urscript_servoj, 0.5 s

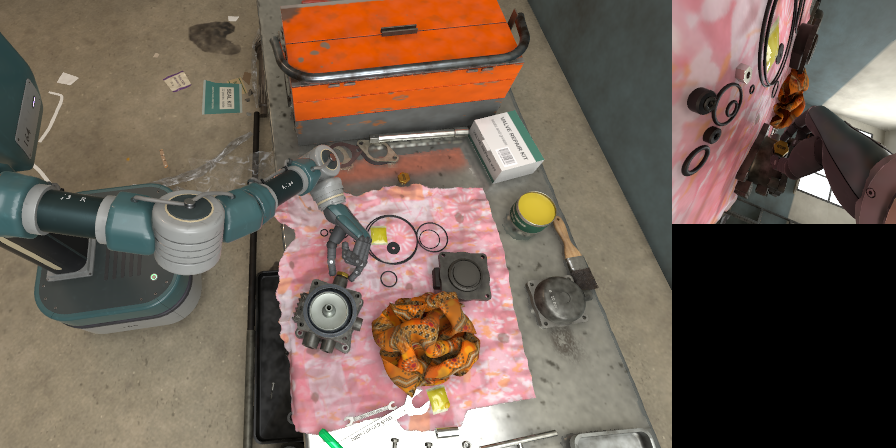R joints 80 17 -116 62 38 -104 55, 619 -265 54, -38 -83 -42, 91 -42 0, 14, tips 17 27 125, 15 67 125, 6 45 75, -10 41 67, -21 40 60. Torso joints 357. Camera 553 -514 862, 8 40 -91, 99 -15 2
servoj([1.3926, 0.2999, -2.0244, 1.0749, 0.6607, -1.8212, 0.9647])
rq_move(217)
set_thumb([0.017, 0.027, 0.125])
set_index([0.015, 0.067, 0.125])
set_middle([0.006, 0.045, 0.075])
set_ring([-0.010, 0.041, 0.067])
set_little([-0.021, 0.040, 0.060])
set_torso([0.357])

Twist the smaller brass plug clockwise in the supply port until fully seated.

rq_move(242)
set_thumb([-0.002, 0.034, 0.124])
set_index([0.031, 0.060, 0.125])
set_middle([0.006, 0.045, 0.074])
